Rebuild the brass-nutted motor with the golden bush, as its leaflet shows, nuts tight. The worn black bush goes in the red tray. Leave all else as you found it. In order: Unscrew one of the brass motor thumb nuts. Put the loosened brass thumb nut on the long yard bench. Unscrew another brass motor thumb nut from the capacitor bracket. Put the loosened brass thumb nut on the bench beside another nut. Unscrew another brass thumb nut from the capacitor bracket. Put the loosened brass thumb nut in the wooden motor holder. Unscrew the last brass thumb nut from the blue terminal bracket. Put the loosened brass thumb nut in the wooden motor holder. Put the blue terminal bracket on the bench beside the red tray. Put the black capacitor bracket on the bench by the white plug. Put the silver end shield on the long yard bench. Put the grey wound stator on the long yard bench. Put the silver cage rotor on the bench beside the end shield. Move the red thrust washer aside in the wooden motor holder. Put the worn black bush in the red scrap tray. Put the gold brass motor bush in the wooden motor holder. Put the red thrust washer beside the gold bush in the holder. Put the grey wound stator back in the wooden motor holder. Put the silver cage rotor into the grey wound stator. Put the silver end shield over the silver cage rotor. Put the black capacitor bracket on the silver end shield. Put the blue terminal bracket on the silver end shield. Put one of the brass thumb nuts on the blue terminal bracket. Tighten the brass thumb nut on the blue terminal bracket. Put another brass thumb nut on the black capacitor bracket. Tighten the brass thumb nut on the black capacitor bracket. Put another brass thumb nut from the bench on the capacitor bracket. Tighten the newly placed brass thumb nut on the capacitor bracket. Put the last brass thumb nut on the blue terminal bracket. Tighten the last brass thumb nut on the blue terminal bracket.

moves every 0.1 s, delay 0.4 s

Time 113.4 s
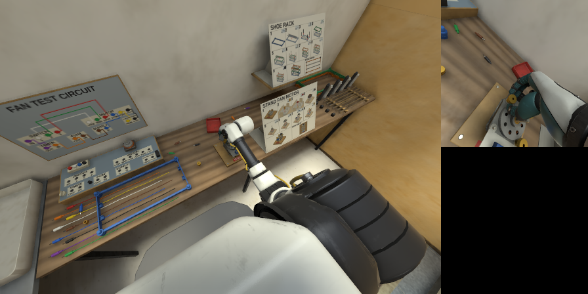C555 R508669377500600500441500581023t515528624i524566626m506567626r490541565l478539559e551633284 E471555

R499500500500496500500
R499501500500477500500t500502500i500499499m500498499
R500501500500458500500t500503500i499499500m500498500
R501501500500447500500m500499500
R501501500500444500500t499505499i499498500m500497499
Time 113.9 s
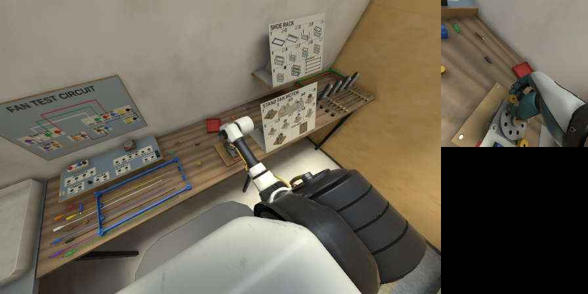C555 R508670377500600500441500581020t515529625i524564626m506564626r490541566l478539559e550633284 E471555

R500501501500443501500t499513496i499493498m500493497r500500497l501500498
R500501501500442501500t499516494i499492497m500492496
R500500501500442501500t498509497i500495498m500495498l501501497
R499500501500447500500t497505498i500497498m499497498r499500497
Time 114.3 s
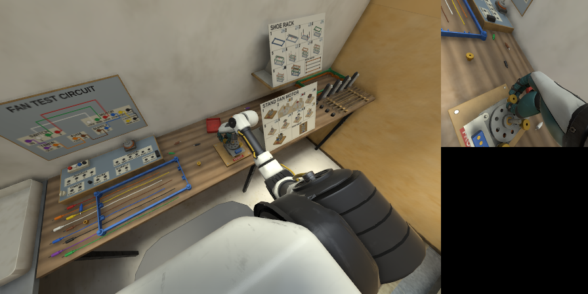C555 R508670377502600500404501528016t517532625i523563626m506563626r490541566l478539559e555626297 E471555

R499500501499453500500t497505498i499496498m499495498l501500498
R499500500499461500500t497509497i499494498m499494497r500500497l500500498
R499500499500476500500t498515495i498490497m500491496r500500497l500500498
R499500499500490500500t499524490i498486495m500487494l500500498
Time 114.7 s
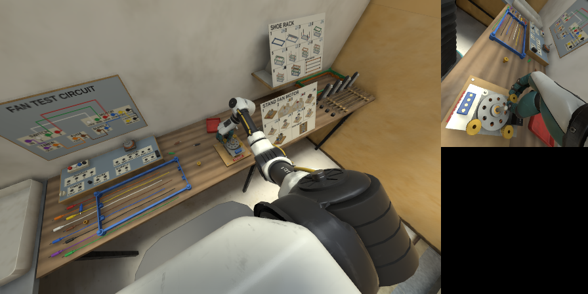C555 R508670377500600501408501461014t518534624i524563625m507562625r491541563l479540557e546618310 E471555

Rt500526489i498486495m500486494r500501497l500501498
R499499500t500525490i498487496m499487494l500501498
Rt499516494i499492497m499491496
Rt499507498i499496499m500496499
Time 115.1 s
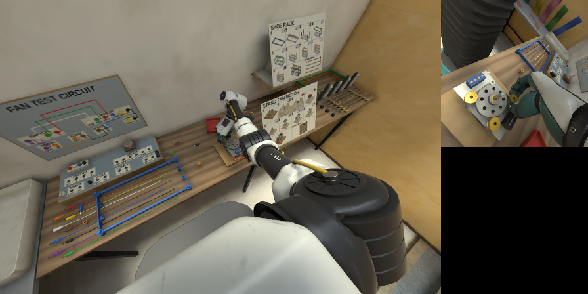C555 R508670377500600500433500426013t517534624i524562625m506562625r490540560l479540554e532607321 E471555

R499499500501502500500t500499500i500501500m501500500r500499501l500499501
R499500500501513500500t500498500i500503500m501502500
R500500500500529499500t500498500
R500501498500539500500
R500501498500547500500m500501500
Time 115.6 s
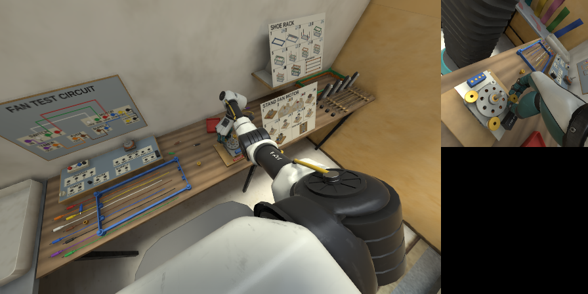C555 R508670377500600500434500425013t517534624i524562625m506562625r490541557l478541552e531606322 E471555

R500501497500553500500
R500501497500556500500
R499501497500557501500
R499501498501557501500t500499500i500499500r500500502l501500501
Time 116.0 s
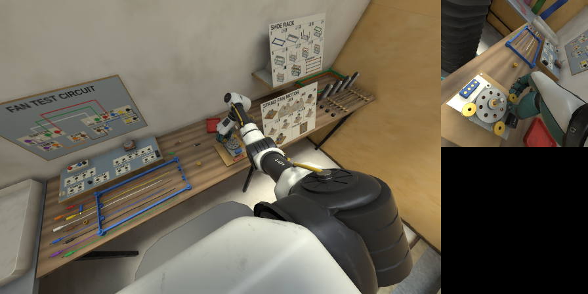C555 R508670377501600501410501457019t517531624i524565625m507564625r490540558l478540553e544617311 E471555

R499501499501557500500t499498500i499500500l501499504
R499501499501554500500
R499501499501537500500r500500502l500500502
R499501499501517499500t499499500i500501500r500500502l500500501
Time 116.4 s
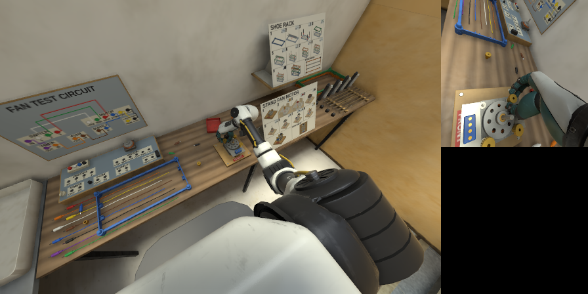C555 R508670377501600499403501522019t517531624i524565625m507565625r490540558l478540553e555625299 E471555

Rm499501500r500500502l500500502
Rt499499500r500500502
Rr500500502l500500502
R500501499500499500500t500503500i500497500m500496500r500500503l500500502
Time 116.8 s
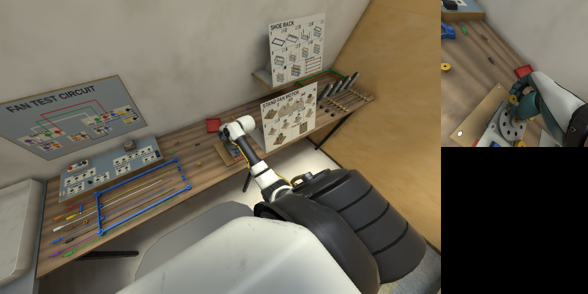C555 R508669377499600499438500579021t516529624i523565625m507565625r490540561l479539556e552632285 E471555

hold
R500501500500489500500
R499501500500469500500t500502499i500501500
R500501500500452500500t501517494i499493497m500492496r500500498l501500498
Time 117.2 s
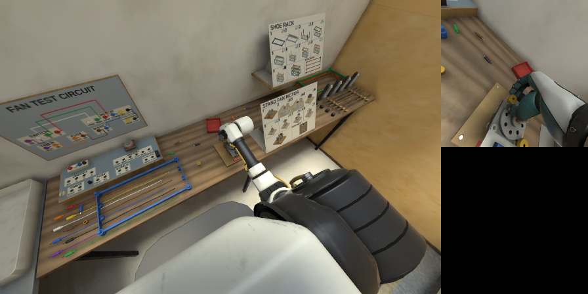C555 R508669377500600500442500581023t515528624i523565625m506566625r490540564l479539559e550633284 E471555

R500501500500445500500t503531487i498486495m499485493r500500497
R500500500500444500500t505542476i497478491m499479488l501500497
R499499500500443501500m499480489r500500497l501500497
R499499500499441501500t503539478i497477490m501482490r500500497
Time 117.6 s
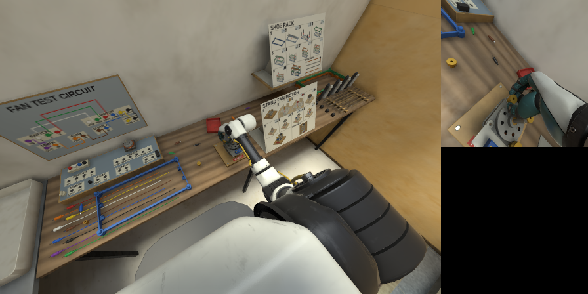C555 R508670377501600500422501563017t516531624i523564625m506563625r490540566l478539560e553631287 E471555

R498499501499444501500t500534482i497479491m503485492l500500497
R497498501500450501500t497528486i496481493m504488494r500500497
R497498500500455500500t495521490i495486495m504491496l500500498
R498499498499467500500t493515494i496490497m501493497r499501497l500501498
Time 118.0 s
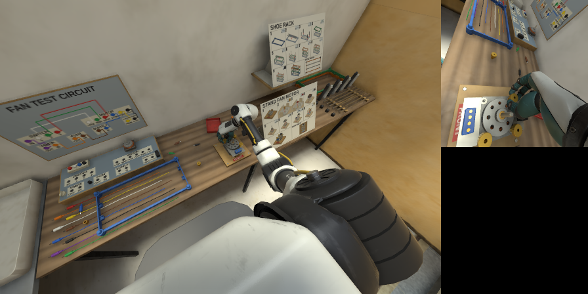C555 R509670377501600501402501481007t520538622i524562624m502557623r491540561l480539556e549620307 E471555

R498499497499482500500t492509497i497492498m501495498
Rt491505498i498495498m501497499l500501498
Rt493503499i498497499m502498499r500501499l500501499
Rt496502499i499498499m501499499l500501499
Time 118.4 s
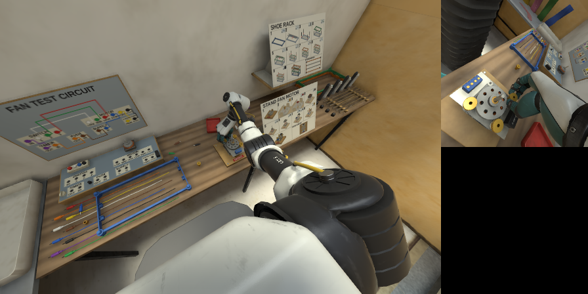C555 R508670377500600501427501432009t520537622i525563625m505560624r491540559l479539554e536610318 E471555

Rt499504499m501498499r500502499
Rt501510497i499495499m500495498l500501500
R499499500t502516495i498492498m500492497
Rt502518493i498491497m500491496
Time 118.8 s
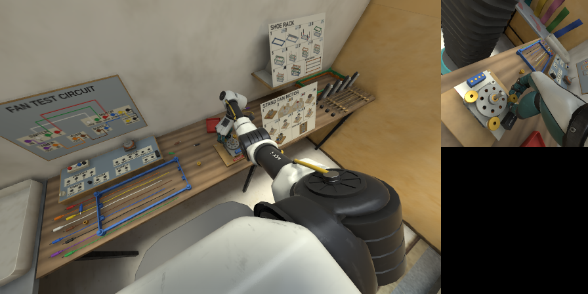C555 R508670377500600500434500425013t513533623i524562625m506561625r490541557l478541552e531606322 E471555

hold
Rt502517494
Rt502515495m500492497
Rl500500499
Rt501511497i499494498m500495498
Rt500503499i500498499m500498499l501500500
R500499499501505499500t500499500i500501500m500501500l500500501
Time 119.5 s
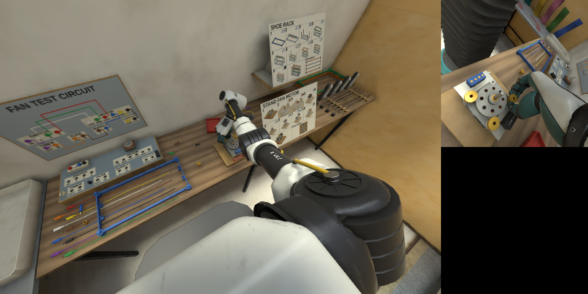C555 R508670377500600500434500425012t514534623i524562625m507561625r490543556l478542551e531606322 E471555

R500499499501520499500t500497500i500503500m500503500
R500500499500535500500
R501501498500544500500i499501500
R501501498500551500500
R500501497500556500500
R499501497500558501500
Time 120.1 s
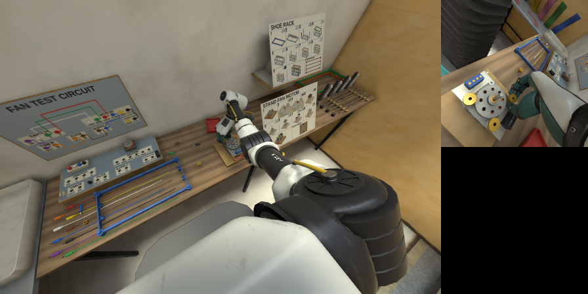C555 R508669377501600501426501433017t514532624i525564625m507563625r490543556l478542551e534609319 E471555

R499501498500557501500
R500502498501557500500t500499500i500499500m500501500r500499502l501500501
R499502498501557500500t500499500
R499501498501547500500l500500501
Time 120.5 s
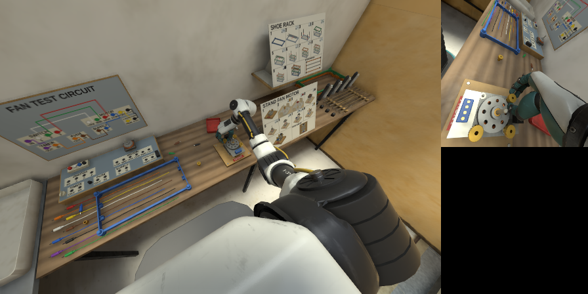C555 R508669377502600500400502493019t514531624i524566625m507564625r490543556l477542552e551621305 E471555

R499501500501527500500t501498500i500501500m500501500r500499504l501498503
R500502500r500499504l500499503
Rr500500504l501497504
Rt500499500r500501503
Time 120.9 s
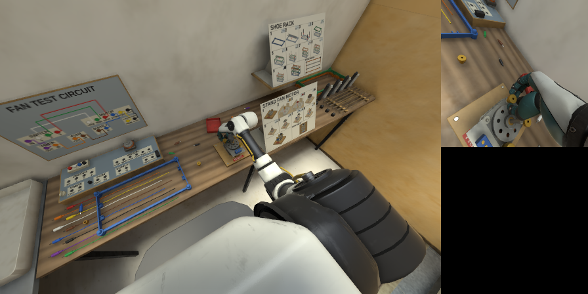C555 R508669377500600499430501571020t514530624i524565625m507565625r490542558l478542552e552632286 E471555

Rt500499500r500500502l501499503
Rt500499500r500500502
Rt500500501
R499502499t500500501r500500502l500500501
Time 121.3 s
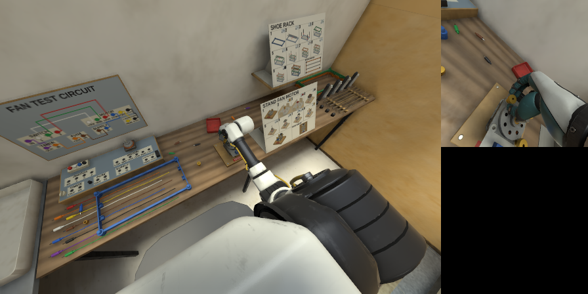C555 R508669377500600500441500581023t515528624i524566625m507566625r490541562l478540556e551632284 E471555

Rr500499501
Rr500499501
hold
hold
Rt500505500i500496500m500496500
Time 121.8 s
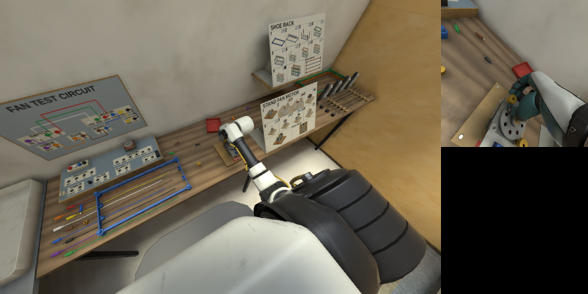C555 R508669377500600500441500581024t515527624i524566625m507566625r490541565l479539559e550633284 E471555

R500501500500496500500
R500501500500478500500t501506499i499498500m500498500
R500501500500458500500t502519494i498492498m499492497r500500498l500501498
R500501500500447500500t503529488i498486495m499487494r500500497l501500497
R500500501500444500500t501526489l501501497
R499500501500443501500t500523491r500500497l501501497
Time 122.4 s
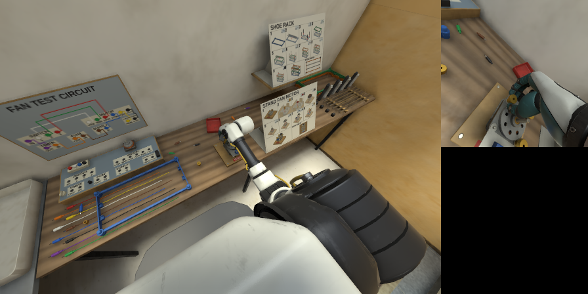C555 R508670377500600500437500578017t515531625i524563625m507563625r490540566l479539559e551632284 E471555

R499500501500441501500t499520492i498488496m500490496r500500497
R499500500499443501500t499517494i498490497m500492497l500500498
R499500500499448501500t498514495i498493498m500494498r500500497l500500498
R499500500500453500500t497511496i498494498m500495498l500500498
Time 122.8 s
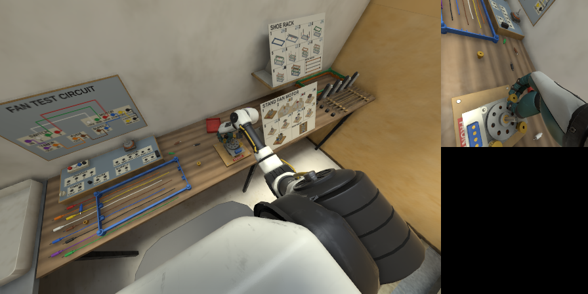C555 R508670377502600500402502519012t517535623i524562625m506561624r490540563l479539556e555626297 E471555

R499500499500460500500t497508497i499495498m500496498r500501497l500501498
R499500499500475500500t497507498i499494498
Rt498509497i499493498m500495498l500501499
Rt499516494i498491497m500492497r499501499l500501499
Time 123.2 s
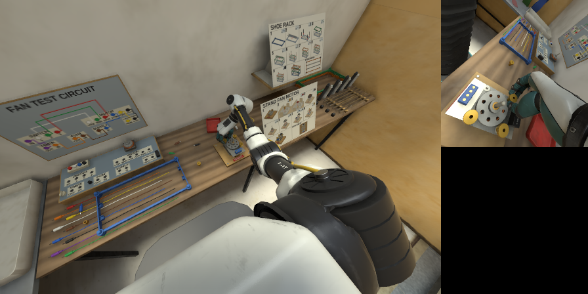C555 R508670377500600501415500448012t517535624i524562625m506562625r490540559l479540553e542615314 E471555

Rt499518494i498490497
Rm500491497
Rr500501499
R499499499t500516495i499491497
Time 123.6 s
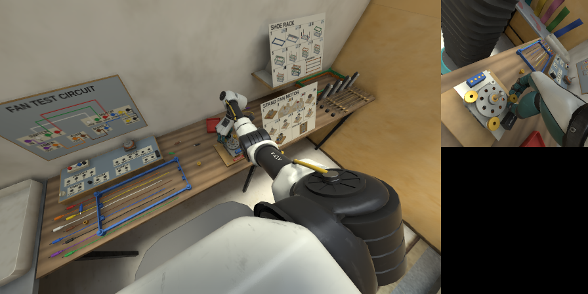C555 R508670377500600501433500425013t515534624i524562625m506562624r490541557l478541552e532606321 E471555

R499499500t499514495i499493497m499493497r500501499
Rt499512496i499494498m499495498
Rt498509497i499496499m500496498
Rt498508498i499495499m500495498
hold
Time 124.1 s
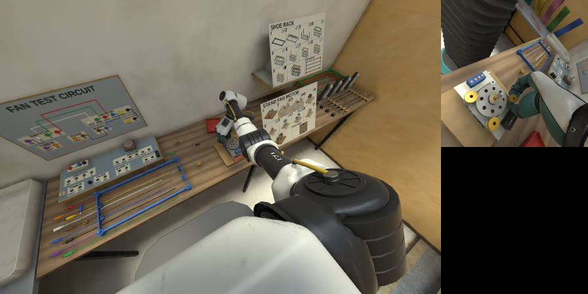C555 R508670377500600501433500425013t515534624i524561625m507562625r490542556l478542551e531606321 E471555

Rt499507498m500495498
Rt499503499i499498499m500498499
R499499500500501500500t500500499i500501500m500501500
R499500500500513500500t500498500i500503500m500503500
R500500499500530500500t500497500i500503500m500504500
R501501498500541499500m500502500
R501501497500548500500i500501500
R500501497500554500500t500498500r500500501
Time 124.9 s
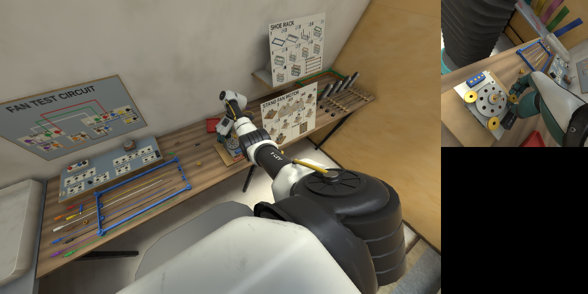C555 R508669377500600501432500427016t515533624i524564625m506563625r490543556l478542551e531606321 E471555

R499501497500557500500i500499500r500499502l500499501
R499501498500557501500t500498500i500499500r500500503l500499504
R499501498501557501500m500501500r500499503l500499503
R499501498501557500500i499501500r500497504l501499505
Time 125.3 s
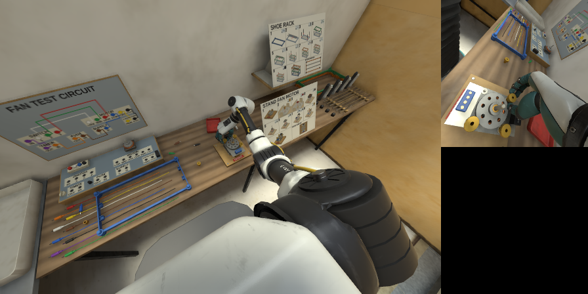C555 R508669377501600501403501476021t515530624i524566625m506566625r490543556l478542551e545617311 E471555

R499501498501553500500t501499500r500497504l500500503
R499501499501535500500r500498504l500500503
R500502499501515499500r500500502l500500502
Rr500500502
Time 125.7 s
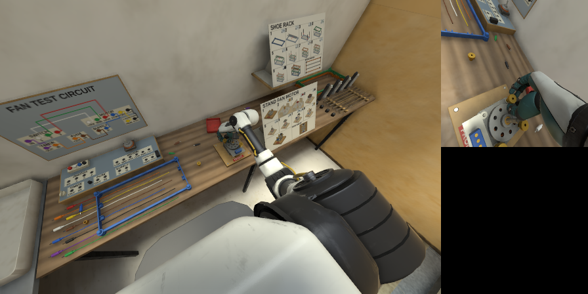C555 R508669377501600499414501551023t514528624i524566625m506566625r490542560l478540554e556627294 E471555

hold
R499501499500500500500r500501502l501500501
hold
Rl500499501
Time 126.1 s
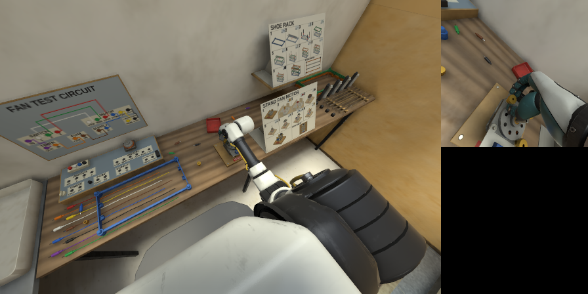C555 R508669377500600500441500581024t515527624i523567625m506567625r490539564l478540558e551632284 E471555

Rl500499501
hold
hold
R500502500
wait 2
R499500499
hold
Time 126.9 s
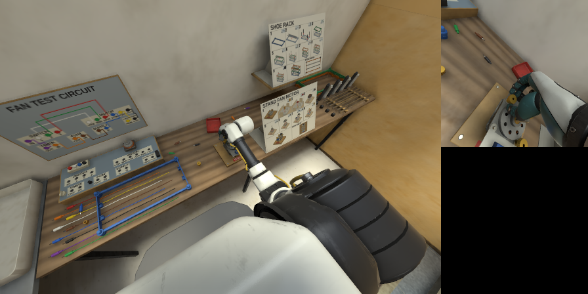C555 R508669377500600500441500581024t515528624i523567625m506567625r490540566l479539560e551633284 E471555

Rt500504500i500495500m500496500
R499501499500499500500
R499501499500487500500m500496500
R500501500500467500500t500508498i500496499m500497499l500500499
R501501501500452500500t503525490i498487495m500489495r500500497l501500498
R500500501500445500500t505538481i497479491m499482491l501500497
R500500500500444500500t503533484i497481492m499485492r500500497
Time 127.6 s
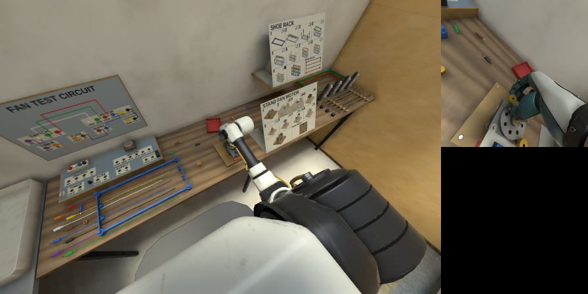C555 R508670377500600500440500580018t515530624i523563626m506563625r490540566l479539560e552632285 E471555

R499499500500442501500t502531486m499486494r500500497l501500497
R499499501499441501500t501527488i497484494m500488495r500500497
R499499500499445501500t500521491i498487495m501491496r500500497l501500498
R499499500500451500500t499516494i498490497m501494497r500500497l500500498
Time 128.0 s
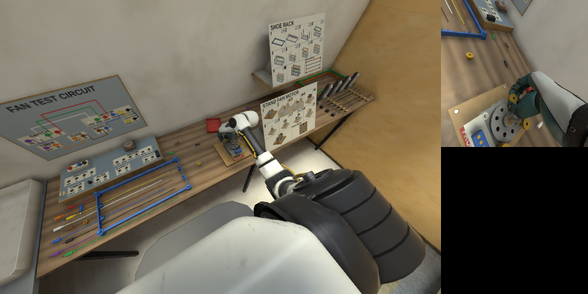C555 R508670377501600500407501537012t517535623i524562625m506560624r490540564l479539558e555627295 E471555

R499500500500456500500t498510497i498493498m500496499l500500498
R499499499500468500500t498506498i498494498m500497499r500501497l500500498
Rt498503499i499495498m500498499l500501498
R500500499500496499500
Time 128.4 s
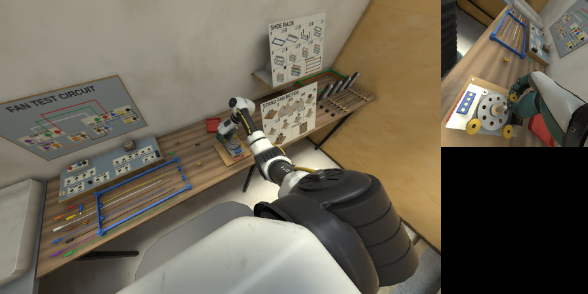C555 R508670377500600500408500461011t517535623i524562625m506560624r490540561l479539555e544616312 E471555

Rt499508498i499494499m500497499r499501499l500501499
Rt500514495i498491497m500493497r499502500l500501500
Rt500511497i499493498m500495498r500501500
Rt500502499i500499499m500499499r501500500
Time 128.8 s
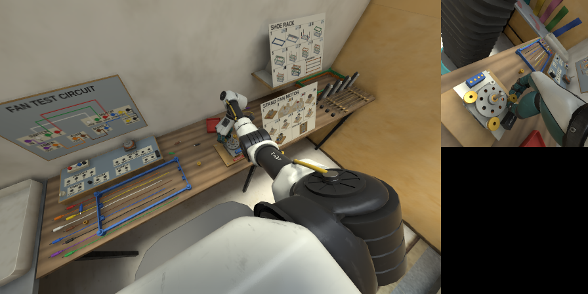C555 R508670377499600501433500426013t516533624i524562625m506561625r490540557l479539552e532606321 E471555

R500500499500506500500t500498500i500502500m500502500r501499500l500499500
R500500500500521500500t500497500i500503500m500503500r500499500
R500500499500534500500
R500500498500543500500t500498500
R500501498500550500500
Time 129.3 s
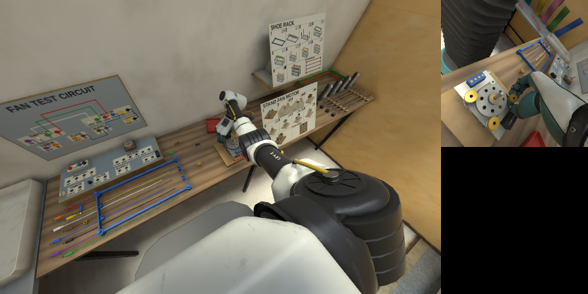C555 R508670377500600500433500426013t515534623i524562625m506562624r490542557l478541552e531606321 E471555

R499501498500555500500
R499501498501557500500
R499500498501557500500
R499501498501557501500
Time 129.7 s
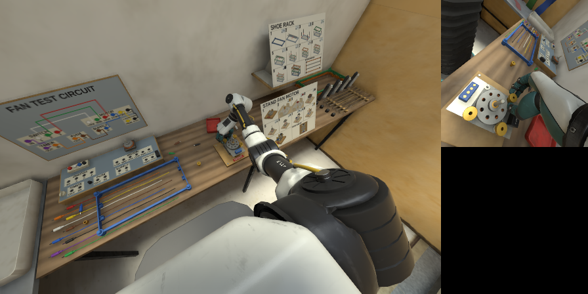C555 R508670377501600500410501457019t515531623i524566625m506565625r490541557l478540552e542615313 E471555

R498501498501556501500t500499500r500500502l501500502
R498501498501547500500t500498501r500499504l501499503
R498500499501527499500t500498501m500501501
Rt500498501i499500500r500500506l500501504
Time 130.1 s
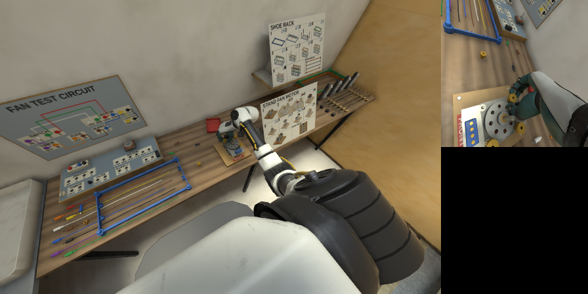C555 R508670377502600499405502532020t515530623i524566625m506565625r490541557l478540552e555626297 E471555

Rr499501504l500500504
Ri500501500r499501503
Rr500500502l500500502
Rt500504500i500496500m500496500l500500502
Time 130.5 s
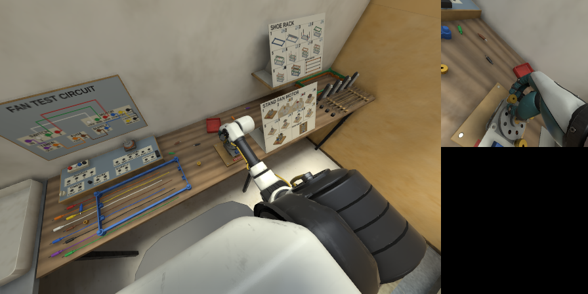C555 R508669377500600499441500580022t515529624i524566625m506565625r491540560l479539554e551632284 E471555

R500501500500499500500t501513497i499494499m500494498r501500500l501500500
R500501500500495500500t503530488i498486495m500486493r500500497l501500498
R500501500500477500500t504535484i498483494m499484492
R499500500500458500500t503526489i498486495m499489495r499500497l501500497
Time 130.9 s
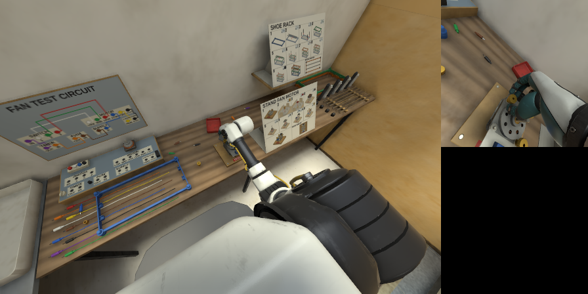C555 R508669377501600500442501581024t515528625i524566625m506566626r490540565l478539559e550633284 E471555

R499500500500447501500t503523491i498487496m500491497r500500497
R499500501500444501500t502524490l500500498
R499500501500443501500r500500497l500500498
R499500500500442501500t500520492i498489496m500493497l500500498
